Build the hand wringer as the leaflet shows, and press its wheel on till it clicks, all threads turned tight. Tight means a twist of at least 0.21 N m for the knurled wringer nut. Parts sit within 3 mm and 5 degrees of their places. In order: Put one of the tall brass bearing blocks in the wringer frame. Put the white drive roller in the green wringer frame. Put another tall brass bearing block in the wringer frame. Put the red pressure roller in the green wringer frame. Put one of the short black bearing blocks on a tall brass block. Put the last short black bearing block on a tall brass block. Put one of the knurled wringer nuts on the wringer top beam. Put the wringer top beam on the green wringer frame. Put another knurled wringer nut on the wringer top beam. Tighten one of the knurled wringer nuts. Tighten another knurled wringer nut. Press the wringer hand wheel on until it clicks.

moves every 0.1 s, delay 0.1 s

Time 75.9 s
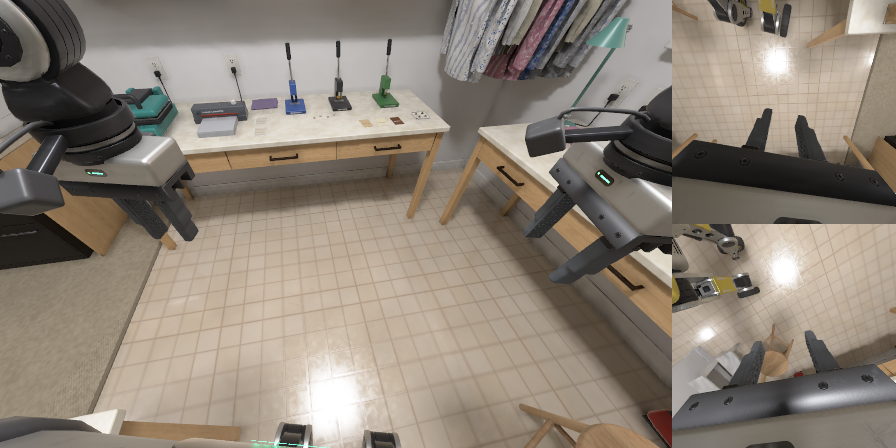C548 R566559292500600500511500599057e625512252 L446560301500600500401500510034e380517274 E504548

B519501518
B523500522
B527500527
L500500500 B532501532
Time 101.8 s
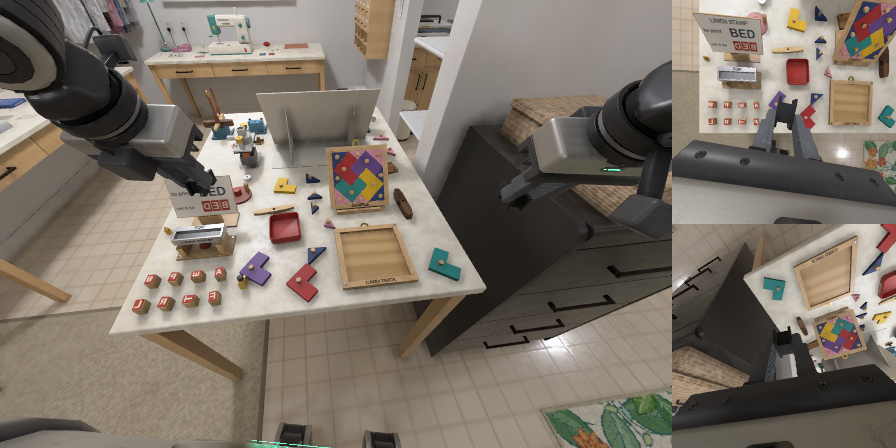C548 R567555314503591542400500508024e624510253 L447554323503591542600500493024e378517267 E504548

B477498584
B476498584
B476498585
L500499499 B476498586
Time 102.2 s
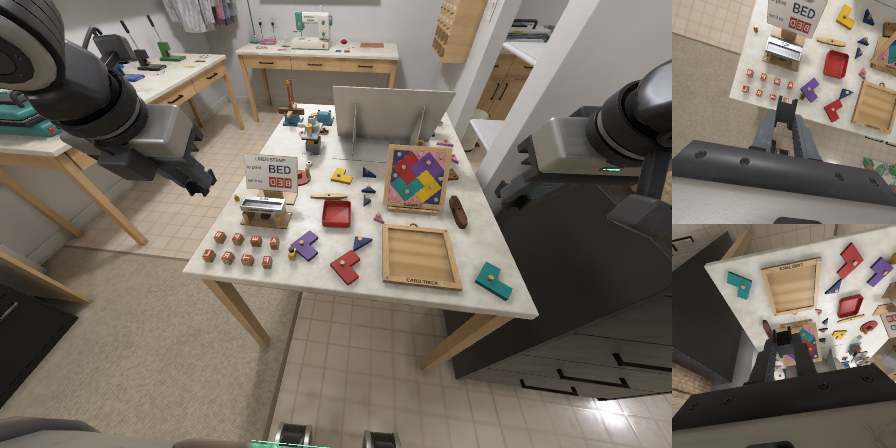C548 R567555314503591542400500508024e623509253 L447554323503591542600500493024e378517267 E504548

B476498586
R500500500500499500500 L500500500 B476499584
B477499583
B477498581
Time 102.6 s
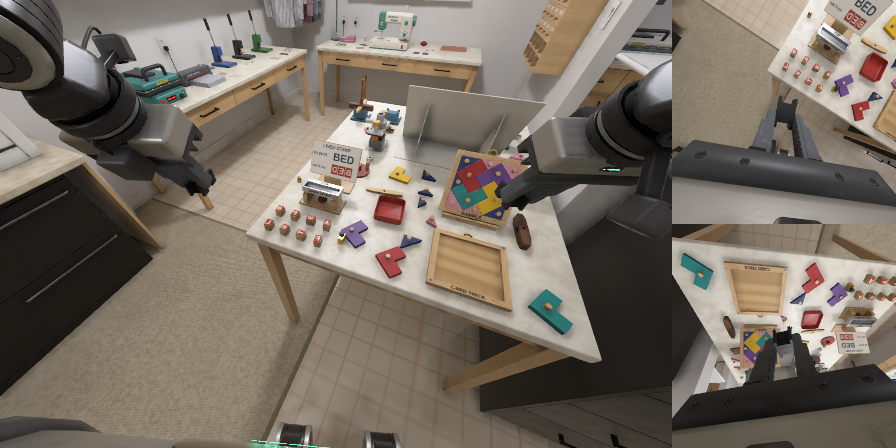C548 R567555314503591542400500507024e623510253 L447554323503591542600500493024e378517267 E504548

B477498580
B478498577
B480499574
B481499571
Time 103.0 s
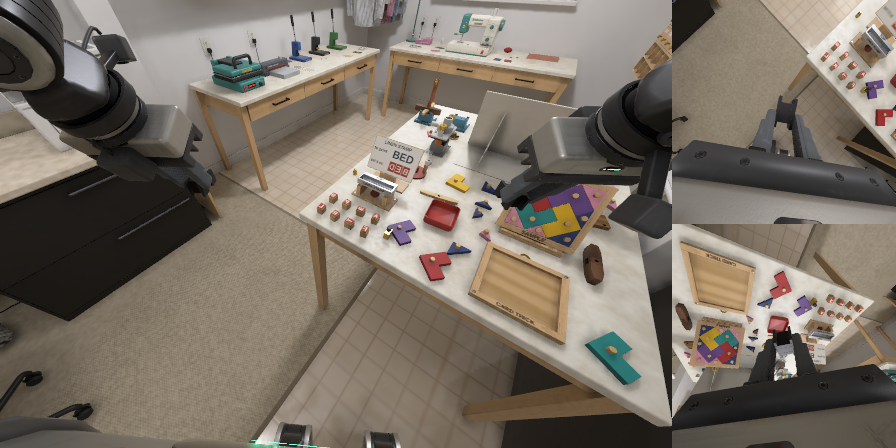C548 R567555314503591542400500507024e624510253 L447554323503591542600500493024e378517268 E504548

B481499567
B482499563
R501499499 B483499559
L501500501 B485499555
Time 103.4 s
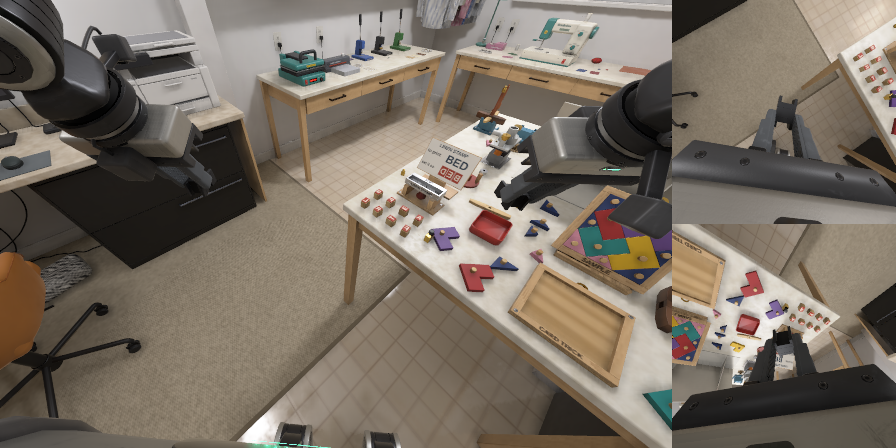C548 R567555314503591542400500507024e624510252 L447554323503591542600500493024e379517269 E504548

B486499550
B487499544
B489500539
B491500534
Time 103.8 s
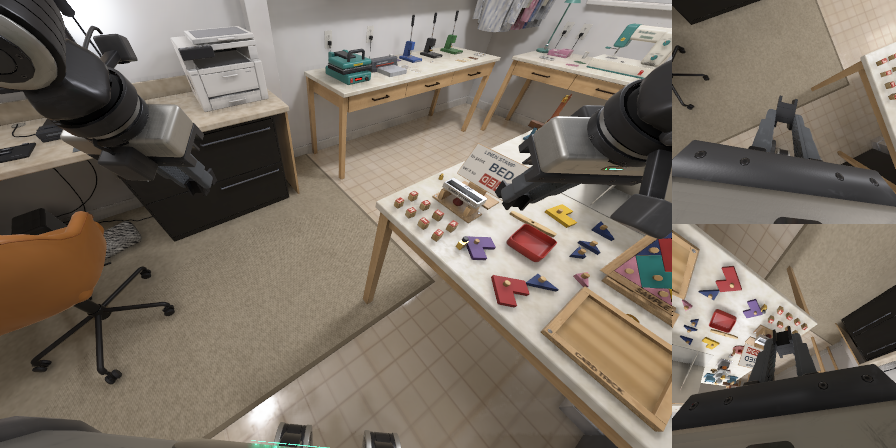C548 R567554314503591542400500507024e624510252 L447554323503591542600500493024e379517270 E504548

R500500500500501500500 B492500528
R501500500 B494500521
L501500500 B496500515
L501500501 B497500510
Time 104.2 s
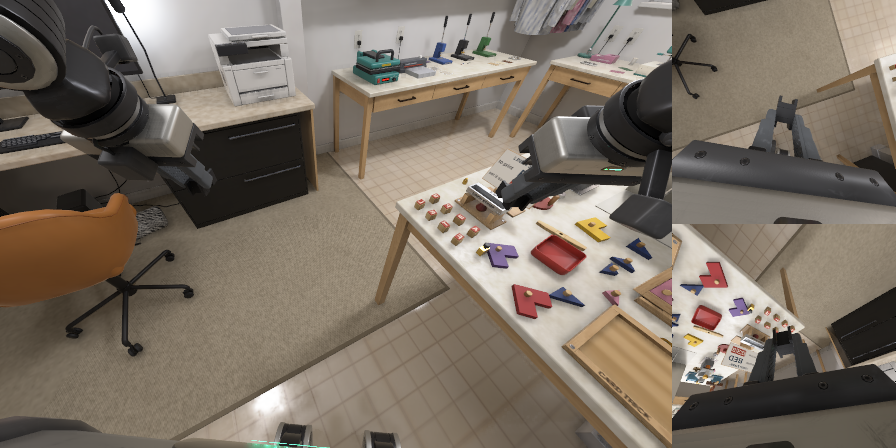C548 R567554314503591542400500508024e625510251 L447554323503591542600500493024e380517272 E504548

L501500501 B499500505
B505500506
B516500514
L500501502500501500500 B527501525
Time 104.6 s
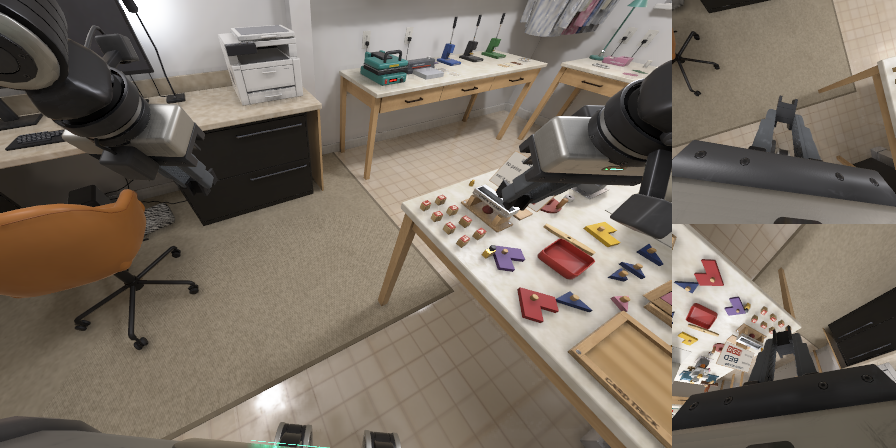C548 R567554314503591542400500508024e624510253 L447554323503591542600500493024e380516274 E504548

L499501502 B537501536
R499501502 B546502545
B554502552
B560503557
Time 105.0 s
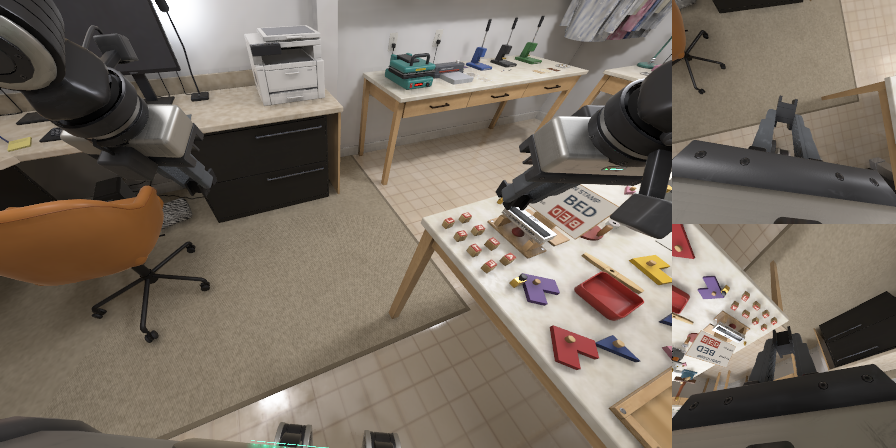C548 R567554314503591542400500508024e624510257 L447554323503591542600500492024e379517274 E504548

L499501501500499500500 B564503561
B566504563
B566504564
B565504562
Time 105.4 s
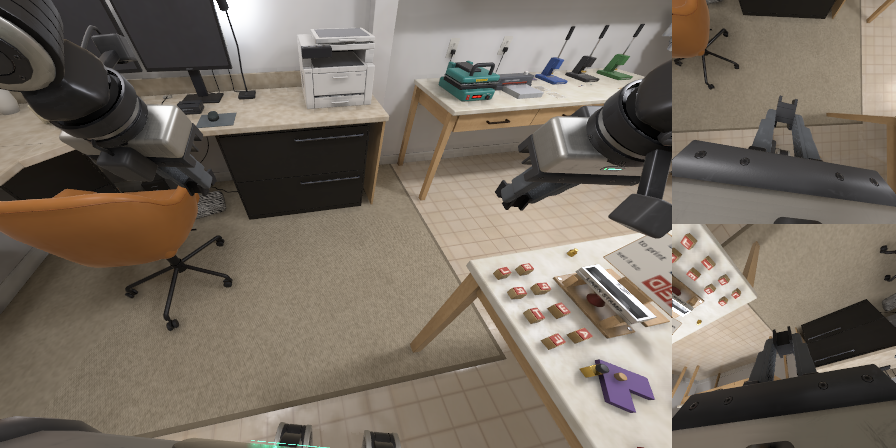C548 R567555314503591542400500508024e624510257 L447554323503591542600500493024e378517273 E504548

B561504559
L500500500 B556503554
B549502547
B540501539
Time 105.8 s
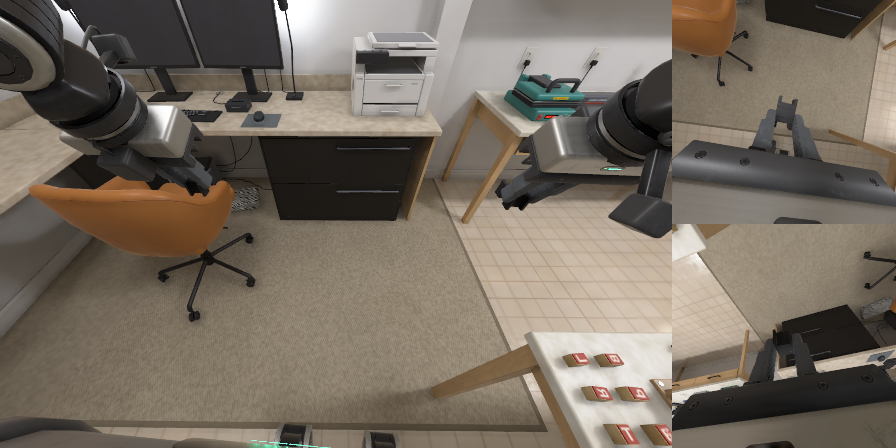C548 R567555314503591542400500508024e624509255 L447554323503591542600500493024e379517273 E504548

B530501529
B520501519
R500499498 L501499499 B509500509
R501499498 B503500501
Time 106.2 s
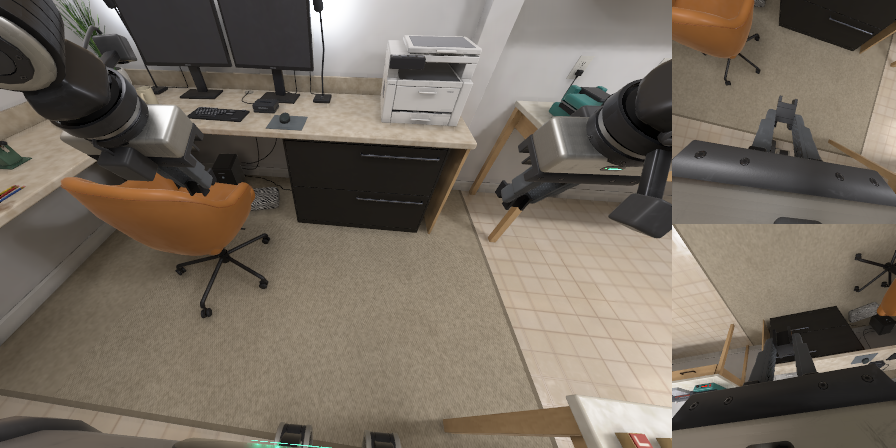C548 R567555314503591542400500508024e625509250 L447555323503591542600500493024e380517272 E504548

B504500495
L500500500500501500500 B509500492
L500501502 B515500489
B519500486
